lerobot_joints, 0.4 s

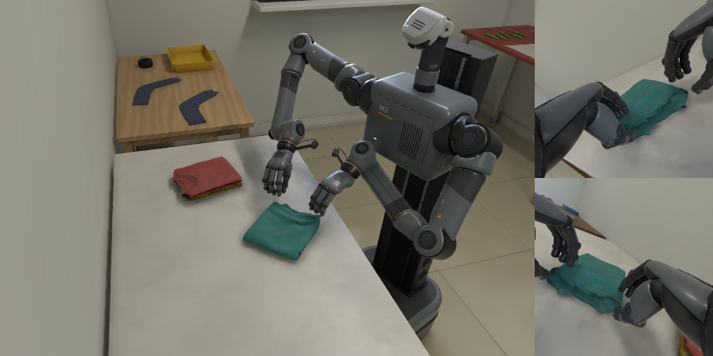R joints -1 107 -38 132 -68 -13 162, 428 -192 838, 28 33 -90, 86 33 39, 29, tips 17 24 123, 26 70 125, 6 69 124, -15 70 121. L joints 34 19 -86 124 -28 -115 99, 378 -58 835, 41 -5 -91, -89 -24 -39, 29, tips 17 -24 124, 26 -69 124, 6 -70 124, -15 -70 121. Torso joints 556. Base. Camera 1124 664 1671, -49 -65 -58, -81 59 2
{"right_j1.pos": -0.7, "right_j2.pos": 106.7, "right_j3.pos": -37.9, "right_j4.pos": 131.7, "right_j5.pos": -68.0, "right_j6.pos": -12.7, "right_j7.pos": 162.0, "right_grip.pos": 31, "right_thumb_x.pos": 16.6, "right_thumb_y.pos": 23.8, "right_thumb_z.pos": 123.3, "right_index_x.pos": 25.6, "right_index_y.pos": 70.0, "right_index_z.pos": 124.8, "right_middle_x.pos": 5.6, "right_middle_y.pos": 69.4, "right_middle_z.pos": 124.4, "right_ring_x.pos": -14.6, "right_ring_y.pos": 69.5, "right_ring_z.pos": 120.9, "left_j1.pos": 34.0, "left_j2.pos": 18.5, "left_j3.pos": -86.2, "left_j4.pos": 124.2, "left_j5.pos": -28.4, "left_j6.pos": -114.9, "left_j7.pos": 99.4, "left_grip.pos": 30, "left_thumb_x.pos": 16.8, "left_thumb_y.pos": -23.7, "left_thumb_z.pos": 123.6, "left_index_x.pos": 25.5, "left_index_y.pos": -69.2, "left_index_z.pos": 124.5, "left_middle_x.pos": 5.6, "left_middle_y.pos": -69.7, "left_middle_z.pos": 124.5, "left_ring_x.pos": -14.6, "left_ring_y.pos": -69.9, "left_ring_z.pos": 121.0, "t1.pos": 555.6, "forward.pos": 0.0, "left.pos": 0.0, "turn_left.pos": 0.0}

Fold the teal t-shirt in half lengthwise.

{"right_j1.pos": 2.5, "right_j2.pos": 115.4, "right_j3.pos": -35.7, "right_j4.pos": 134.1, "right_j5.pos": -70.0, "right_j6.pos": -9.5, "right_j7.pos": 173.8, "right_grip.pos": 31, "right_thumb_x.pos": 16.7, "right_thumb_y.pos": 23.4, "right_thumb_z.pos": 123.6, "right_index_x.pos": 25.7, "right_index_y.pos": 69.8, "right_index_z.pos": 124.4, "right_middle_x.pos": 5.6, "right_middle_y.pos": 69.8, "right_middle_z.pos": 124.2, "right_ring_x.pos": -14.8, "right_ring_y.pos": 69.3, "right_ring_z.pos": 120.6, "left_j1.pos": 27.5, "left_j2.pos": 13.6, "left_j3.pos": -79.6, "left_j4.pos": 125.7, "left_j5.pos": -32.7, "left_j6.pos": -115.0, "left_j7.pos": 88.6, "left_grip.pos": 30, "left_thumb_x.pos": 16.8, "left_thumb_y.pos": -23.6, "left_thumb_z.pos": 123.5, "left_index_x.pos": 25.6, "left_index_y.pos": -69.1, "left_index_z.pos": 124.5, "left_middle_x.pos": 5.6, "left_middle_y.pos": -69.2, "left_middle_z.pos": 124.5, "left_ring_x.pos": -14.8, "left_ring_y.pos": -69.3, "left_ring_z.pos": 120.9, "t1.pos": 555.1, "forward.pos": 0.0, "left.pos": 0.0, "turn_left.pos": 0.0}
